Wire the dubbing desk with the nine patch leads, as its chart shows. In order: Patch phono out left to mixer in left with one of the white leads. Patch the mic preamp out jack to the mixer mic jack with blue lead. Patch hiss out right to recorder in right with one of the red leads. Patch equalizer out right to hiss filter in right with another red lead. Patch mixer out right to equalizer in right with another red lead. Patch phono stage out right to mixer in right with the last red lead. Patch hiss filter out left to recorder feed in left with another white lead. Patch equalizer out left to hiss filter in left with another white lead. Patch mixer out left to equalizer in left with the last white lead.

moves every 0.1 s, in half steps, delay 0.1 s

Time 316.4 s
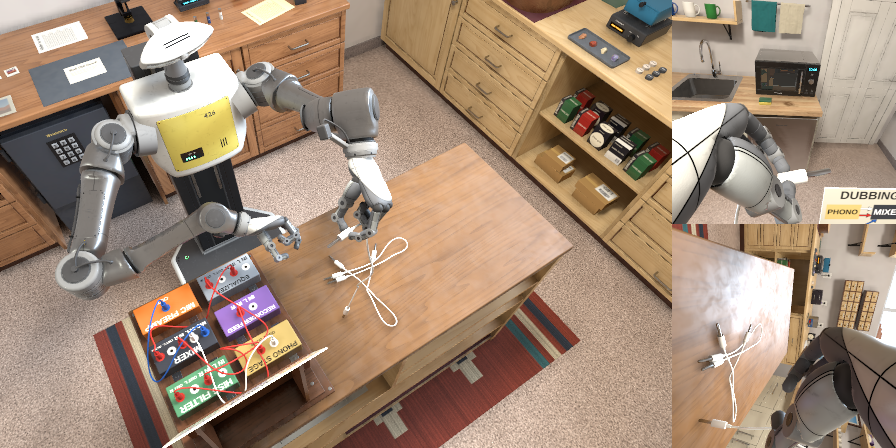C557 R477774406562556445567501575012t516531622i518571624m507546580r489543572e353759378 L510688367459579455427500568002t517463622i520439624m507451567r489453560e517715466

hold
hold
hold
R530526482501504504500
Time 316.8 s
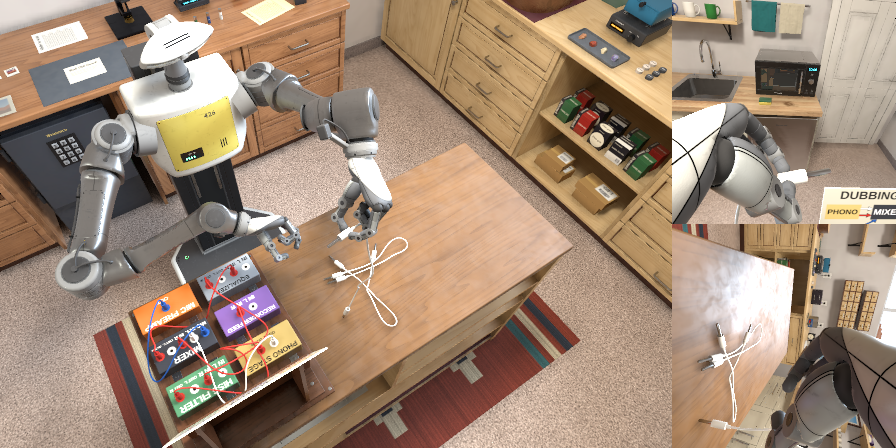C557 R477774406562556445567501575012t516531622i518571624m507546580r489543572e353759378 L510688367459579455427500568002t517463622i520439624m507451567r489453560e517715466

R557550465500506508500
R571564457500506508500
R572566459500506508500
R572566459501508510500
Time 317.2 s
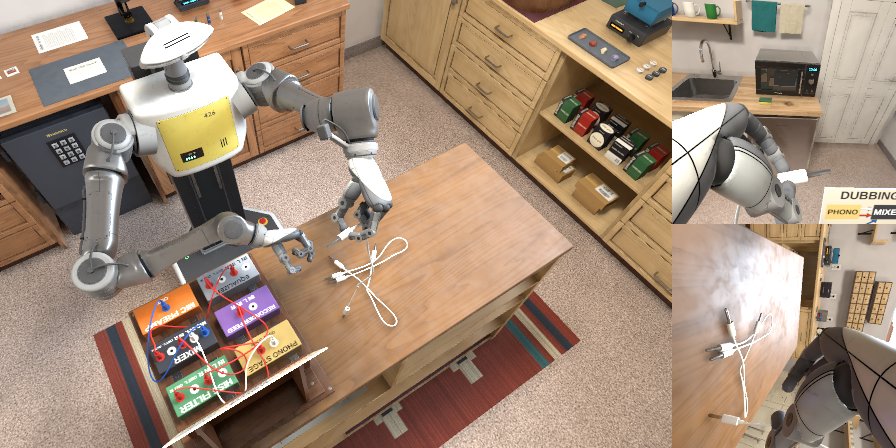C557 R489785399556560442570504572012t516531622i518571624m507546580r489543572e364762379 L511688367459579455426500568002t517463622i520439624m507451567r489453560e517715466

R570562459499508511500
R570562457498506509500
R570564459498506509500
R572564459500506508500
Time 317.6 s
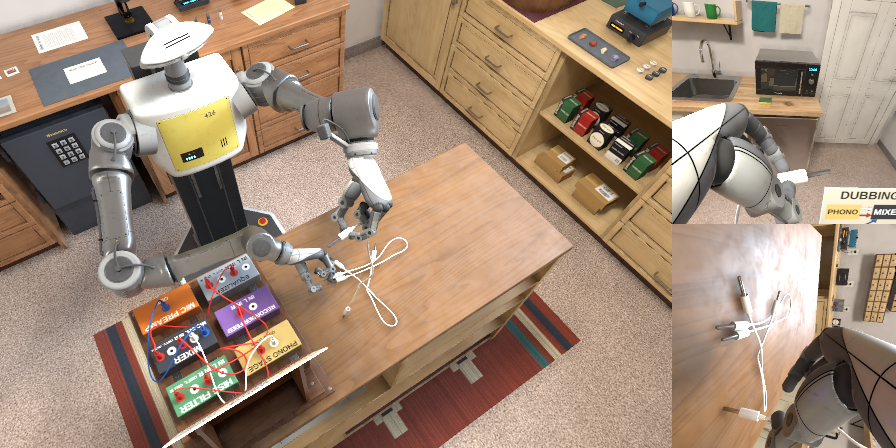C557 R503797390548563439573510568012t516531622i518571624m507546580r489543572e378765382 L510688367459579455426500568002t517463622i520439624m507451567r489453560e517715466

R568562458500506508500
R554550459500504506500
R538538461
R524526467
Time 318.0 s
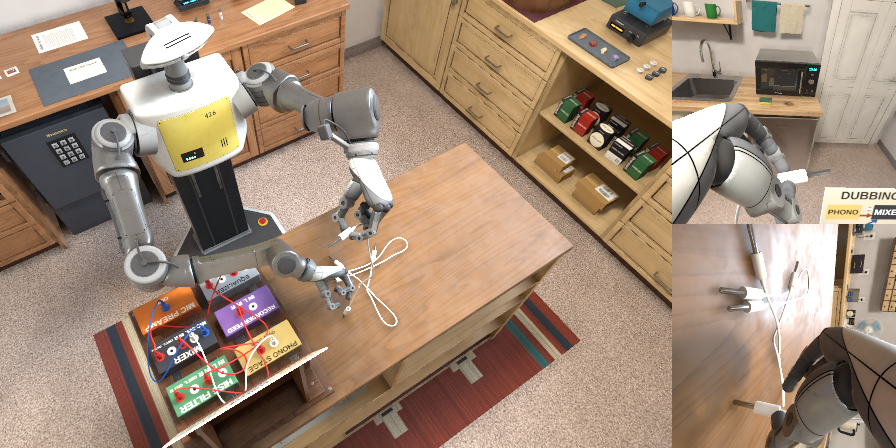C557 R514807382543565438574513566012t516531622i518571624m507546580r489543572e389766387 L511688367459579455427500568002t517463622i520439624m507451567r489453560e517715466

R518516475
R511508485
R504506493 L501502496
hold
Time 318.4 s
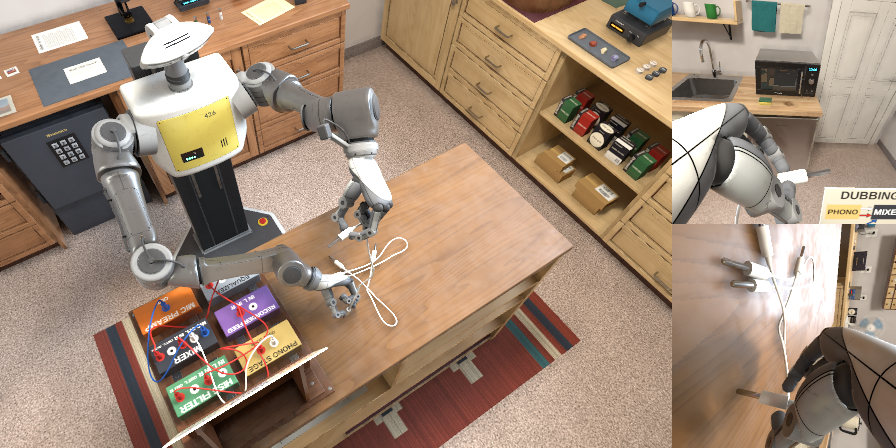C557 R516809379544565438574513566012t516531622i518571624m507546580r489543572e391765388 L511688367459579455427500568002t517463622i520439624m507451567r489453560e517715466

hold
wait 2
R499504498
R500504500
hold
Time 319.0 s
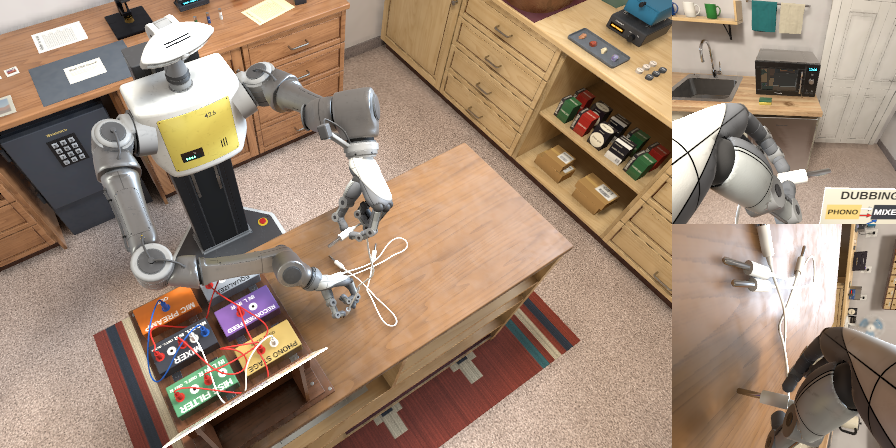C557 R516809380544565438574513566012t516531622i518571624m507546580r489543572e391766388 L511688367459579455427500568002t517463622i520439624m507451567r489453560e517715466

hold
hold
Rt501504500i501496500 Lt503493498i501507497m500500501
Rt501505500i501495500 Lt502494498i500506497
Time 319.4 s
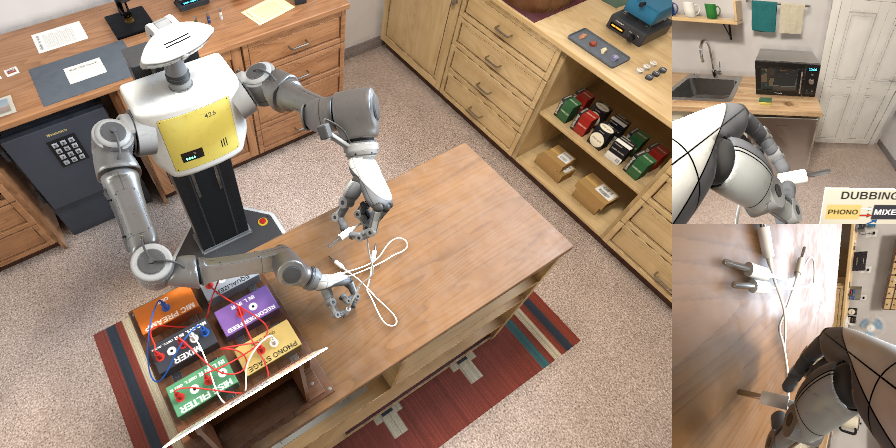C557 R516809380544565438574513566010t517532622i518570624m507546580r489543572e391766388 L510688367459579455427500568002t517463622i520439624m507451567r489453560e517715466

Rt501505500i501495500 Lt502494498
Rt501505500i500495500 Lt503495498
Rt501505500i500495500 Lt502495498i501506497
Rt501505500i500495500 Lt502495498r500501500
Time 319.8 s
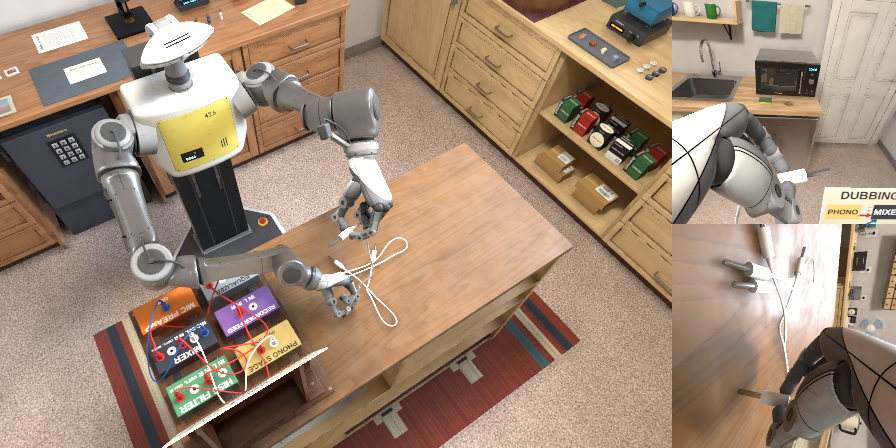C557 R516809380544565438574513566002t517538623i519565624m507547580r489543572e391766388 L510688367459579455427500568002t517463622i519439624m507451568r489453560e517715466

Rt500503499i500497498r500500499 Lt503495499i501505498r500501501
Rt500506497i501493496m500500497r500500497 Lt503495499m500500501
Rt501510495i502489494 Lt503495499
Rt501511496m500500496r500500497 Lt503495498
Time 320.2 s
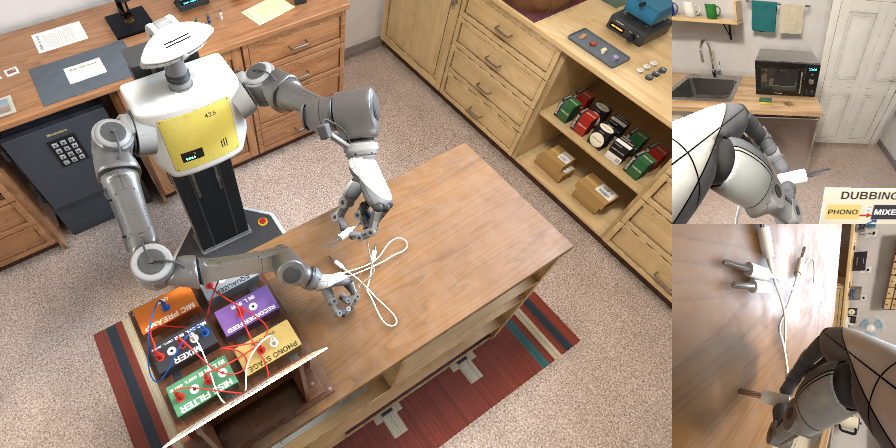C557 R516809380544565438574513566000t518539622i519564624m507547578r489543569e391766388 L510688367459579455427500568003t517464622i519439624m507451569r489454561e517715466

R494488493t501511496m500500497r500500497 L495496497t503495498
R485462489t501510497m500500497r500500497 L485482500t503495499
R471436483501500498500t501510497m500500497r500501497 L469478502t503495499
R456422474t501510496m500500497r500501497 L454484506502502499500t503495499
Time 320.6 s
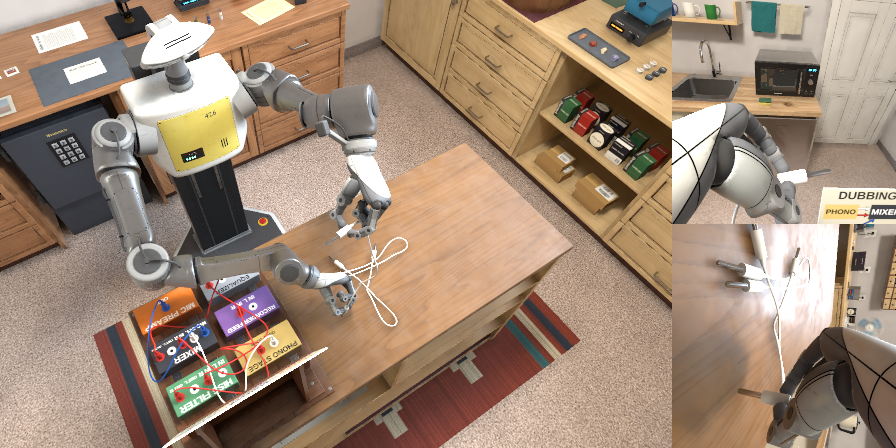C557 R513801378544565438574512566000t518539622i519564623m507547574r489544565e387761385 L508684368459579455427500568003t517463622i519438624m507451569r489454561e516712466

R449426472501498498500t501510496m500500497r500501497 L450498505505510497500t503495498r500500501
R454442473502494499500t501510496m500500497r500501497 L457506501510522491500t503495498m500500501
R461458477502492499500t501510497m500500497e449448478 L465516501513530486500t503495499
R465462476502492499500e450452482 L467520500512534484500t503495499
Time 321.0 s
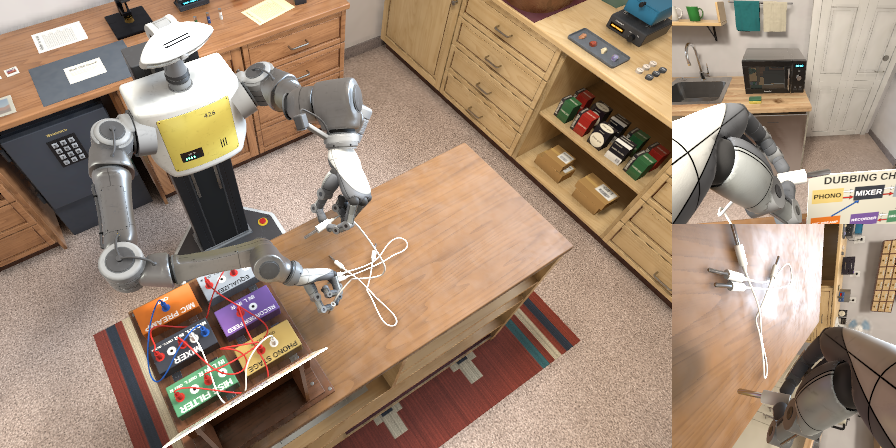C557 R503788374547564440572511568000t518539622i519564623m507547570r489545562e377751380 L498685370458584465436500577002t517463622i519438624m507451569r489454562e514711464

R463466478502492499500t501510497m500501498r500501499e448454484 L468524502512534484500t503495499
R463470478502492499500e447456487 L466526503512534482500t503495498
R463472478501492498500e449460488 L466528503510534481500t503495498e498492501
R463476477502494499500 L467530500510534481500t503495499
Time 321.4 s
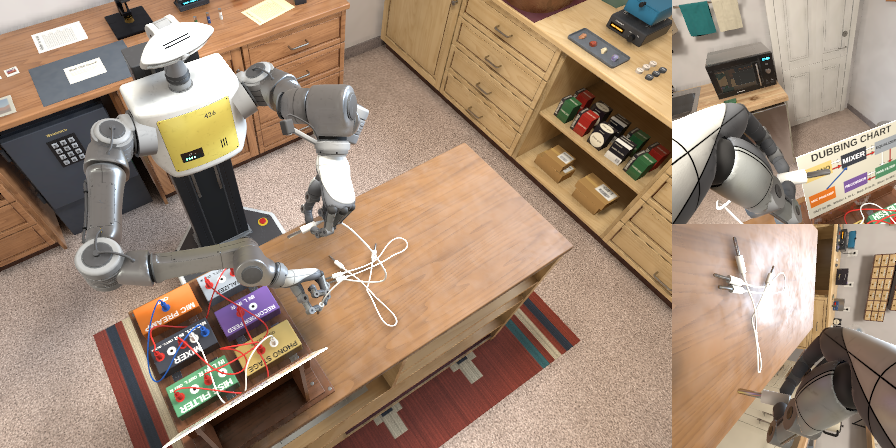C557 R495781370551564443568509572000t518539622i519564623m507548568r489546561e368743377 L491691372463591482456500590002t517463622i519438624m507451570r489454562e511710463

R463474477500494500500 L469528502508534482500t503495499i501506497
R463480478500492500500 L469534502508534482500t503495499i501505497m500500499r500500499
R463480477500492500500 L469534502506534482500t503495499
R463480477502492499500 L468536502505534480500t503495499
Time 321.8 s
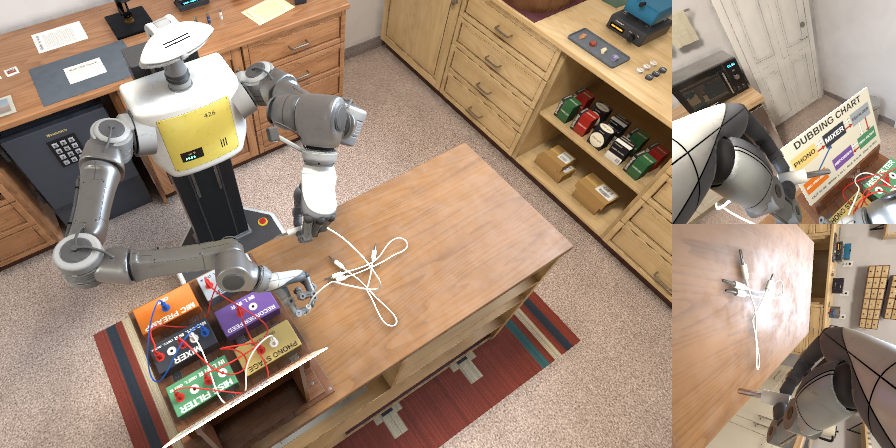C557 R487776366555563446565509576000t518539622i519564623m507548568r489546561e359736376 L485697373473596494479500598003t517463622i519438624m507451569r489454561e510711461

R463480477502492499500 L469536502503534481500t503495499m500500501
R463482478502492499500 L471538501503534481500t503495499r500500501
R463484478500492500500 L472538503501534481500t503495499
R463486477500492500500 L472540503499534480500t503495499
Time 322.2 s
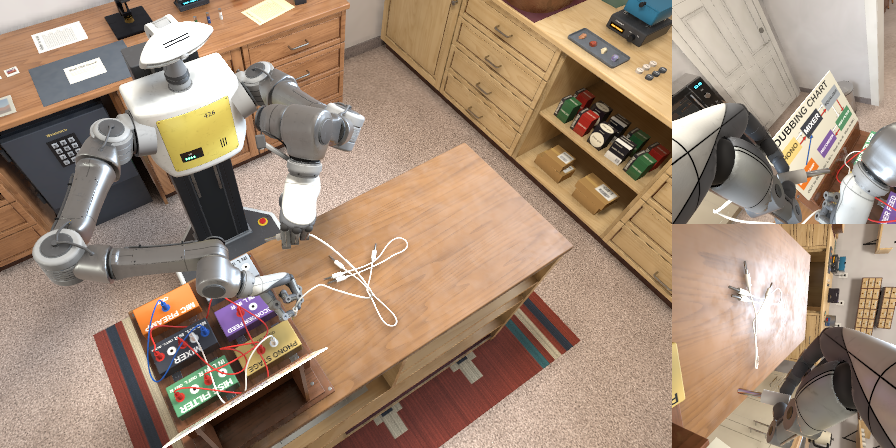C557 R479771362558563449560508579000t518539622i519564623m507548568r489546561e352733376 L478704375487599500504500600002t517463622i519438624m507451570r489454562e510714460

R463486477500492500500 L472538503497534480500t503495498
R463488477502492499500 L474540503497534480500t503495498
R463488477502494499500e455490503 L474540505497534482500t503495499
R463490477502494499500e456488505 L474542505495532483500t503496499
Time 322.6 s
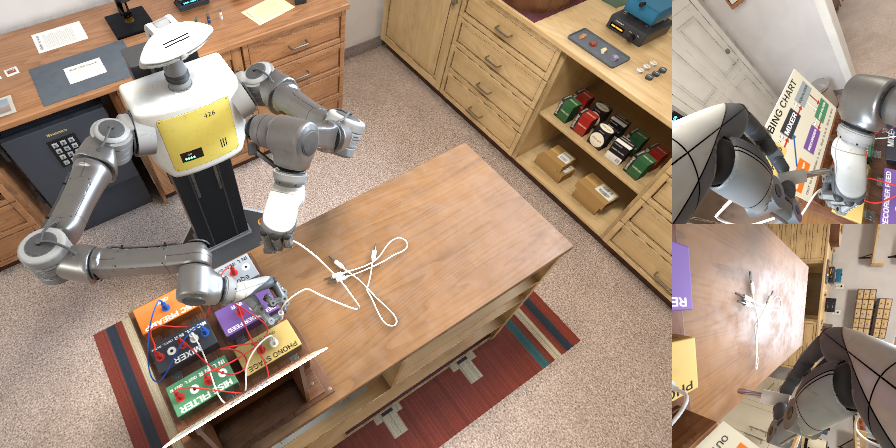C557 R471768358562563453556507583000t518539622i519564623m507548568r489546561e344733376 L473712376502600499528500596002t517463622i519438624m507451570r489454562e510718459

R465488476499492498500 L476542504493532481500t503496499
R465490478500492500500 L476544504493534481500t503495499
R472490480500494500500 L484532502495526487500t503495498
L494518502497514495500t503495499
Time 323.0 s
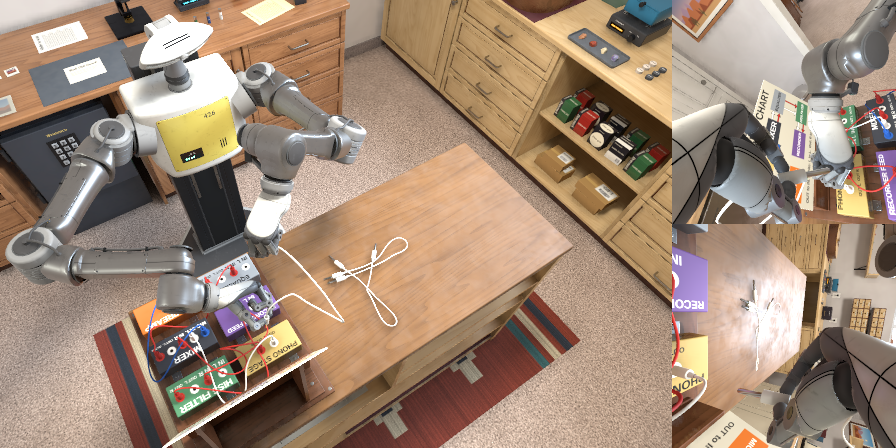C557 R463765355565562456552507585000t518539622i519564623m507548568r489546561e338733377 L468719377514599493548500588002t517463622i519438624m507451570r489454562e511724459

Lt503495499
Lt503496499
Lt503495498
Lt503495498
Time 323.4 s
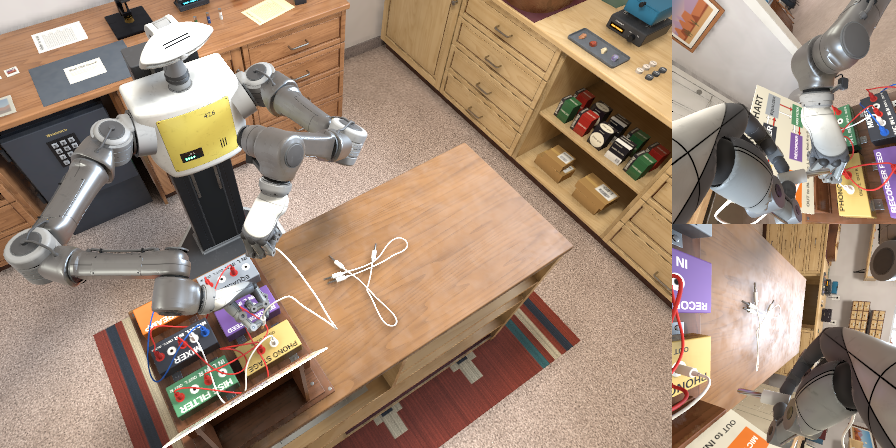C557 R463765354565562456552507585000t518539622i519564623m507548568r489546561e338734377 L468720377514599492550500587002t517463622i519438624m507451570r489454562e512725459

Lt503495499
L502502499t503496499
Lt503496499
Lt503495499
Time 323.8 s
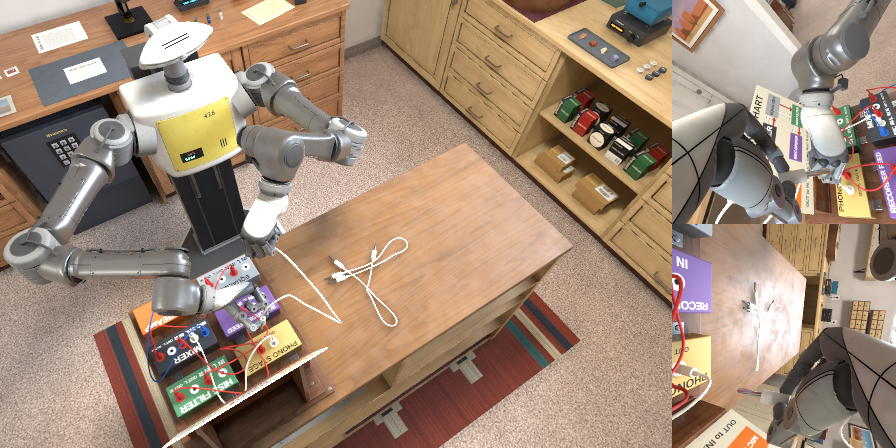C557 R463765354565562456552507585000t518539622i519564623m507548568r489546561e338734377 L468719377514599492550500587002t517463622i519438624m507451570r489454562e512725459

Lt503495499
Lt503495499
Lt503495498
R496500493500498500500 L498510501499506496500t503495498
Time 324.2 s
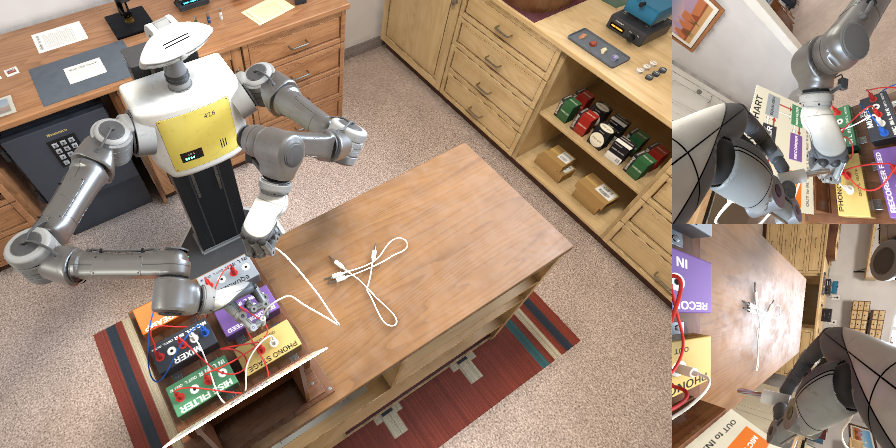C557 R463765354565562456552507585000t518539622i519564623m507548568r489546561e338734377 L468720377514599492550500587002t517463622i519438624m507451570r489454562e512725459

R482496486500496500500 L490526503494518491500t503495498
R468494479502494499500 L483538505490530486500t503496499
R463494477501492498500 L479544506488534485500t503496499
R461494477501492498500e461494508 L479544506488534485500t503495499
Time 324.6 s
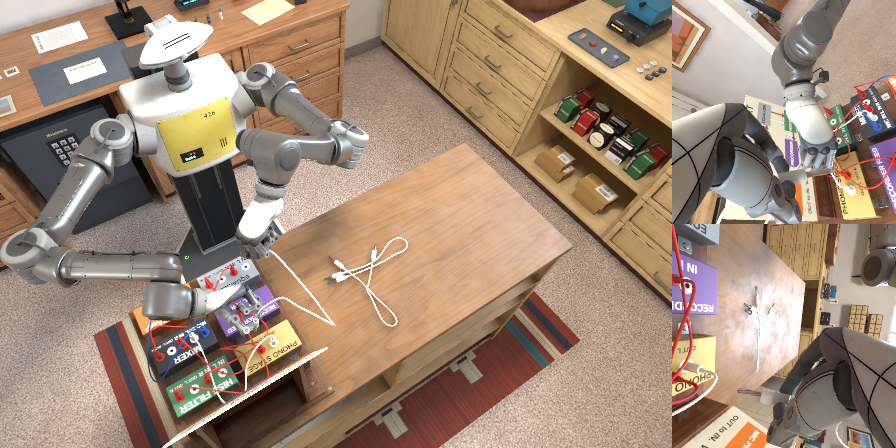C557 R457763351567562459548506587000t518539622i519564623m507548568r489546561e334735378 L464725378520596483564500577002t517463622i519438624m507451570r489454562e514730459

R463494477500492500500 L481546505486534485500t503495499
R463494478500492500500 L483546505484534488500t503495499
R463498477500492500500 L485546506484534488500t503495498
R463498477502492499500 L485546504485534489500t503495498
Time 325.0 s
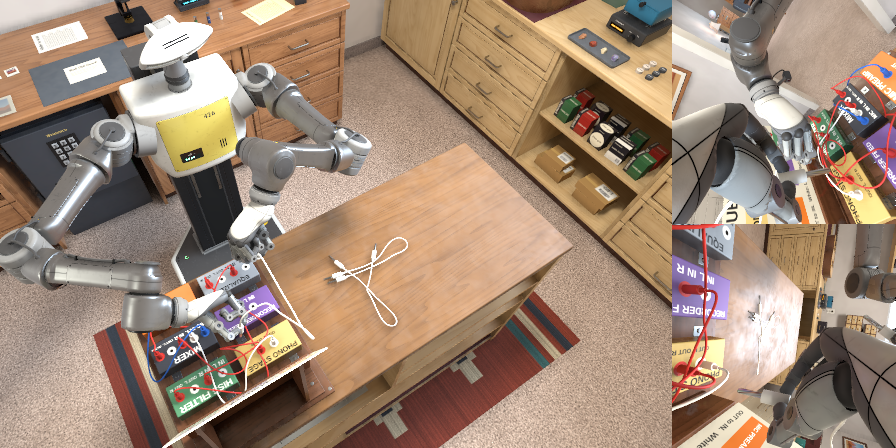C557 R448762347570561462543506590000t518539622i519564623m507548568r489546561e329736379 L460734379524591467581500559002t517463622i519438624m507451570r489454562e516738461

R463498477502492499500 L485546504483534490500t503495499
R461498477502490499500 L485548506483534492500t503496499
R461498477500490500500 L487548505482532492500t503496499
R463500477500492500500e473492507 L489548505482532492500t503495499
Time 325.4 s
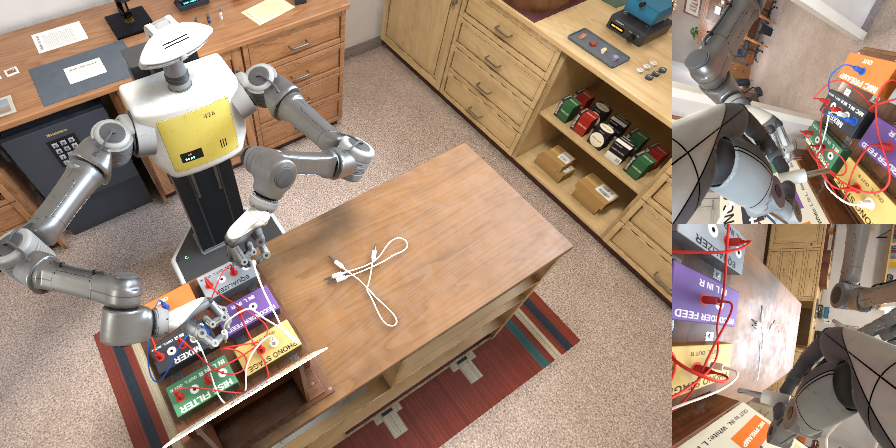C557 R440761343573561468537505593000t518539622i519564623m507548568r489546561e326738379 L456743380520584450592500538002t517463622i519438624m507451570r489454562e519749464

R463500477500492500500e471490509 L489548505482534494500t503495499
R461502477502492499500e471492509 L491548504480534495500t503495499
R461504475502492499500 L491550504481534497500t503495498i501506498
R461504475502492499500 L493550504481534499500t503495498i501505498m500500499r500500499
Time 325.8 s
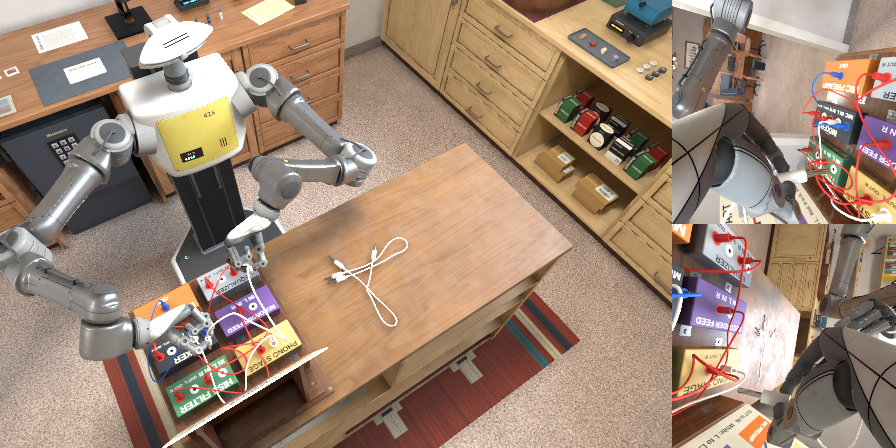C557 R430760338575560473531504595000t518539622i519564623m507548568r489546561e324738380 L452753380508574433599500512002t517463622i519438624m507451570r489454562e521759469

R461504475500492500500 L492552502479534499500t503495499
R459506476502492499500 L494552502480534501500t503494498i501507497
R458508474502490499500t501510496m500501500 L495554503480534501500t503496499i501506498
R453512471502490499500 L495562503482530503500t503494498i501506497
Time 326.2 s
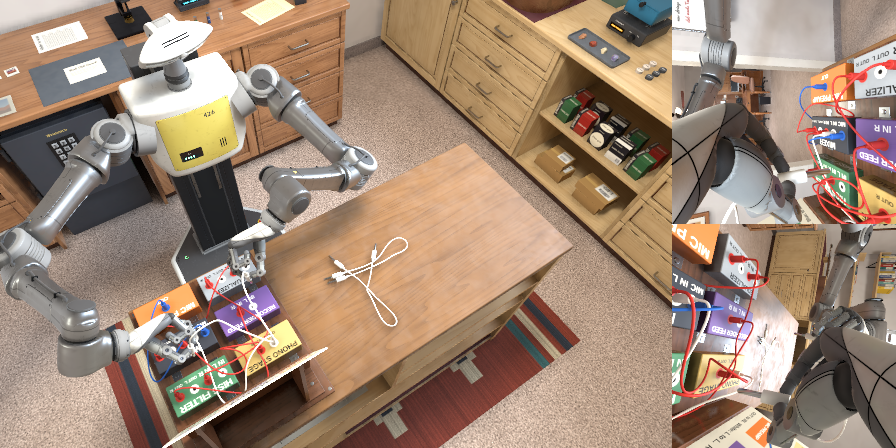C557 R422761335577559478526503597000t518539622i519564623m507548568r489546561e323740380 L450762381493565424600500491002t517463622i519438624m507451569r489454561e523770475

R444516467501488498500e483494505 L494574502486524504500t503495499
R434524461501488498500e485498504 L494590500490516503500t503496499
R427536457502490499500e486506504 L494604500t503495499
R434544461502494501500e484512502 L496602501t503495499i500505498
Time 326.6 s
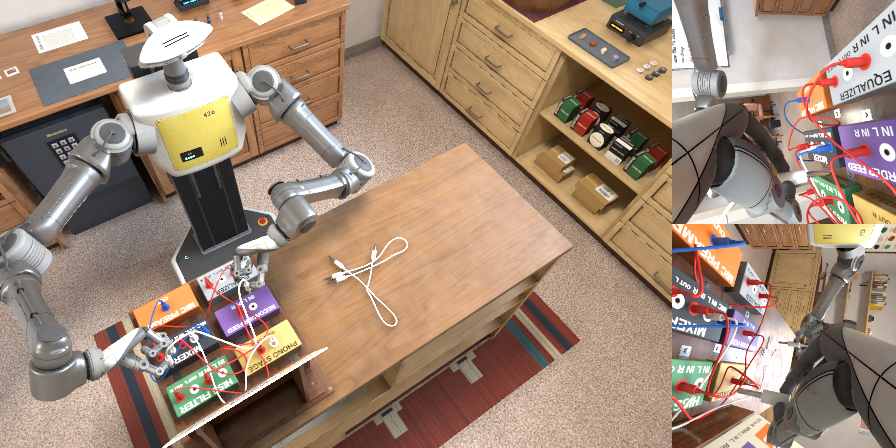C557 R408765328580558485518501598001t518539622i519564623m507549568r489546561e323741380 L448779381482558421598500479002t517463622i519439624m507451569r489454561e521783480

R454538473502498501500 L500580500t503495499m500500501r500500501
R475530484502500501500 L504554499t503495498
L504526499t503495498
Lt503495499
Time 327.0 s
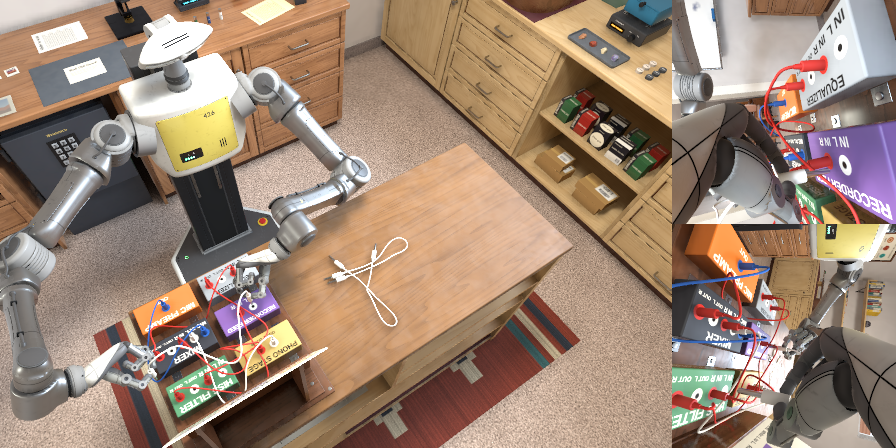C557 R401771325580558486517500599001t518539622i519564623m507549568r489546561e324743380 L447790381482558421598500479002t517463622i519438624m507452570r489454562e519789484

R503502497 Lt503495499
Lt503495499
Lt503495498
Lt503495498
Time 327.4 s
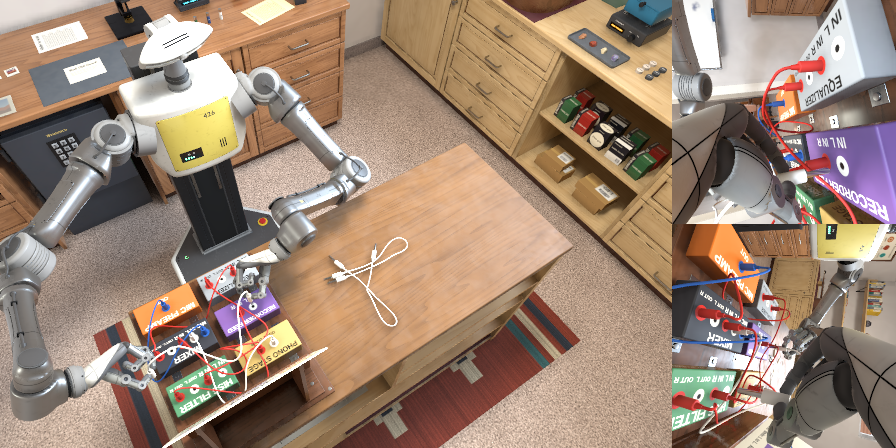C557 R401771325580559486517500599001t518539622i519564623m507549568r489546561e324743380 L447790381483559421598500479002t517463622i519438624m507452570r489454562e519789484

Lt503495499
L506508500501500504500t503495499
L508518500500500508500t503495499
L508522500500500508500t503495498
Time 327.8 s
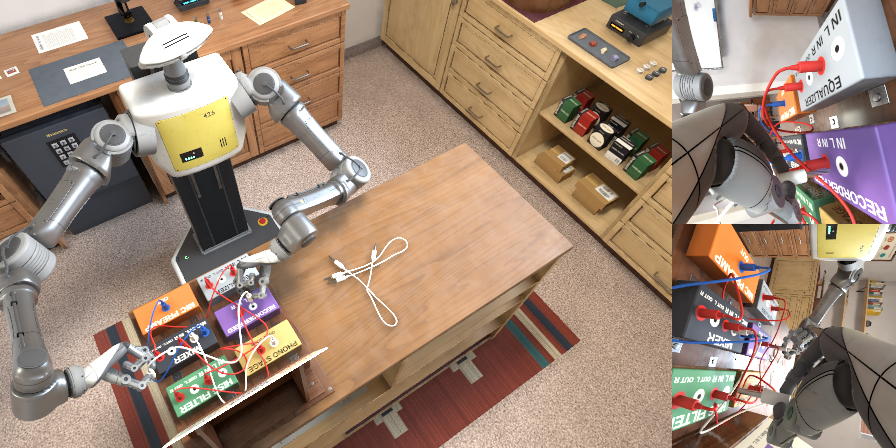C557 R401771325580559486517500599001t518539622i519564623m507549568r489546561e324743380 L448791381481558421598503479002t517463622i519438624m507452570r489454562e519791485

L506520500t503495498
L504518499501500502500t503495499
L502518499t503495499
L501518498t503495499
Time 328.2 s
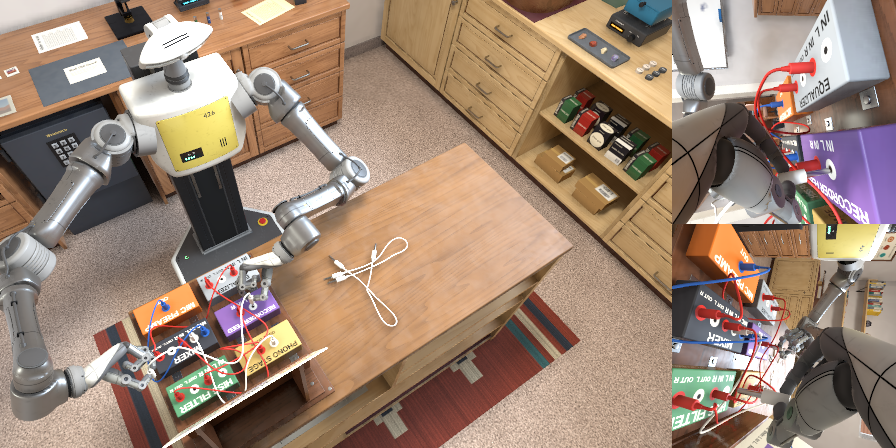C557 R401771325580559486517500599001t518539622i519564623m507549568r489546561e324743380 L448795382480558421598505479002t517463622i519438624m507452570r489454562e519793486

L504518499t503495498
L504516499t503495498
Lt503495499
Lt503496499
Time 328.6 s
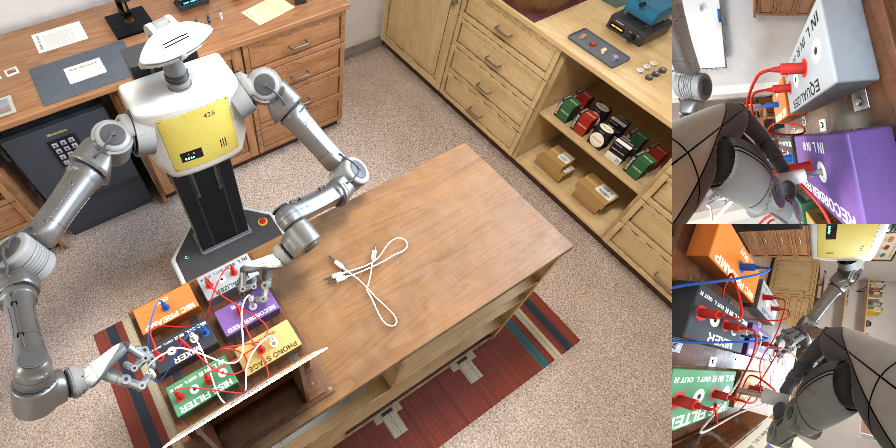C557 R401771325580559486517500599001t518539622i519564623m507549568r489546561e324743380 L448797382480558421598505479002t517463622i519438624m507452570r489454562e518794487

Lt503496499
Lt503495499
Lt503495499
Lt503493498i501507497
L504506499t503488495i502513493
L503510497t504483493i504517490
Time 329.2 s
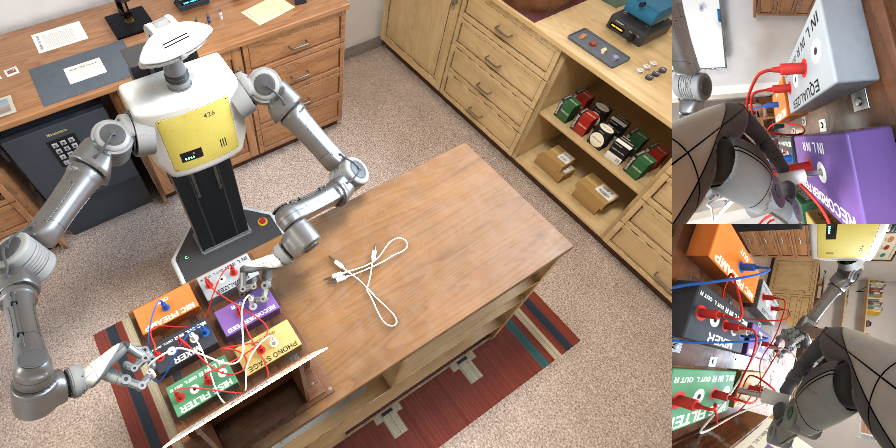C557 R401771325580559486517500599001t518539622i519564623m507549568r489546561e324743380 L448797382480558421598505479002t517463622i519438624m507452570r489454562e519794487

L503516497m500500499r500500499
L504522499t504480492i504520488
L504528499t504477490i505523486
L503530497t505473488i506526483m500500499r500500499
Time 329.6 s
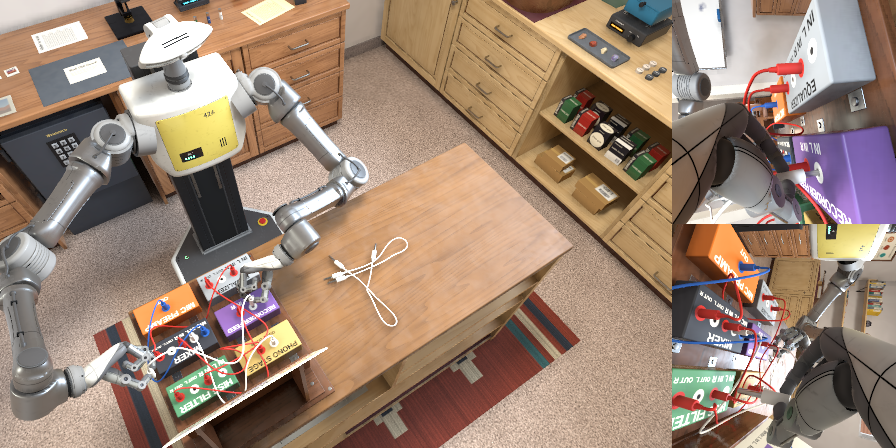C557 R401771325580559486517500599001t518539622i519564623m507549568r489546561e324743380 L448799382480558421598505479001t518462621i519439623m507452569r489454561e518795488

L504532499t505470485i506528480
L504536499t506467483i508530477
L503540497t505465482i508531476
L503538497t505465481
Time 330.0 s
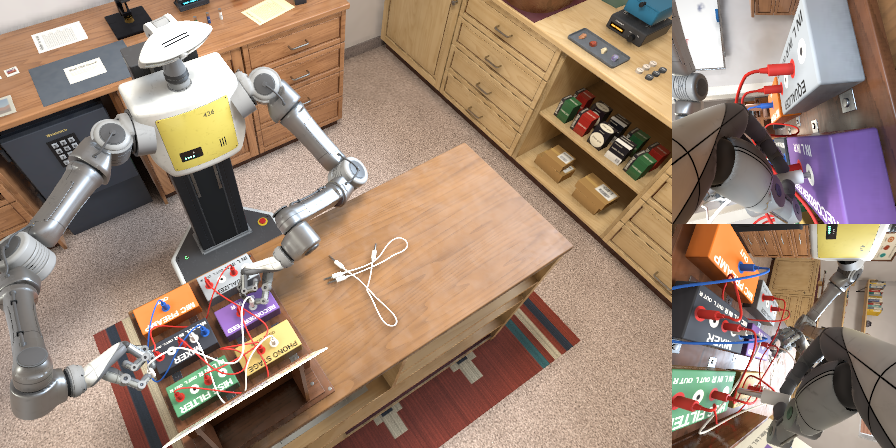C557 R401771325580559486517500599001t518539622i519564623m507549568r489546561e324743380 L448802382480558421598505479000t518462622i519440623m507452568r489454560e517796488

L504528499t505466481
Lt505466481
Lt505466481
Lt505466481
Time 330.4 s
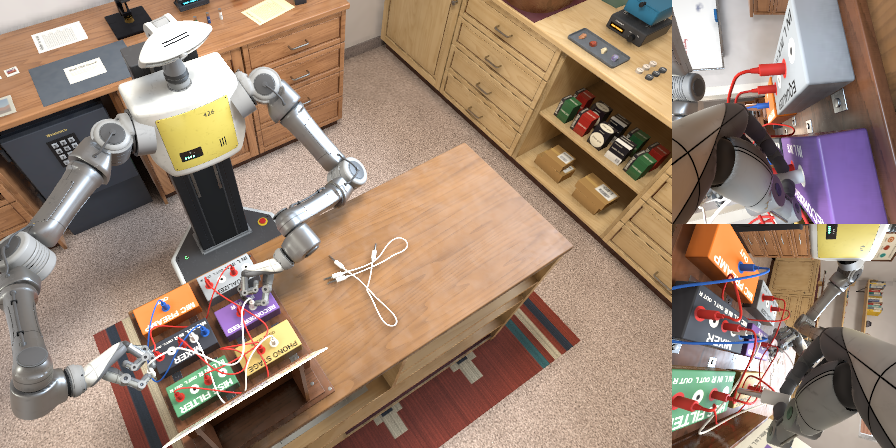C557 R401771325580559486517500599001t518539622i519564623m507549568r489546561e324743380 L448803381480557420598505479000t518462622i519440623m507452568r489454560e517797489

Lt505466481
Lt505466481
L504524499t502481492i504518490
L504518499t500500499i500501500
L504512499t500501500i500499500
L503500497498500501500
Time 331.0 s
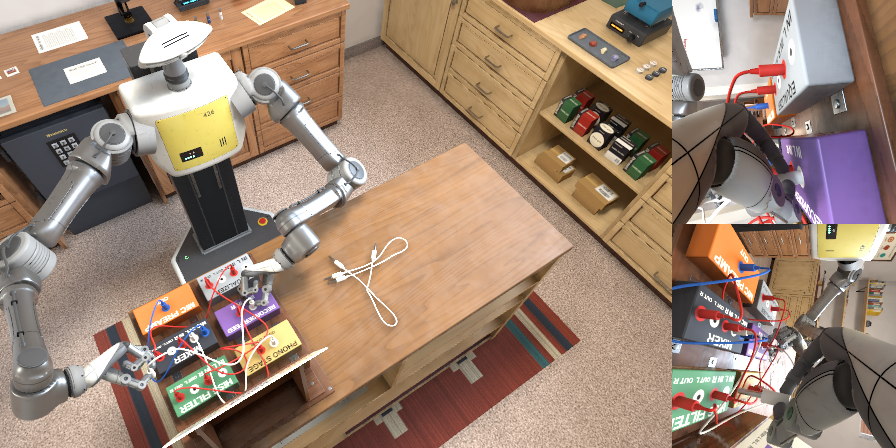C557 R401771325580559486517500599001t518539622i519564623m507549568r489546561e324743380 L448804382480558421598505479001t518463622i519439623m507452568r489454560e517797489

R505502497 L503492497t500501500i500499500
R505502497 L503492497t500501500i500499500
R514504496 L505482503t499505500i499495500m500500501r500500501
R528508497500498500500 L509464512t499506500i499492500m500501506r500502505
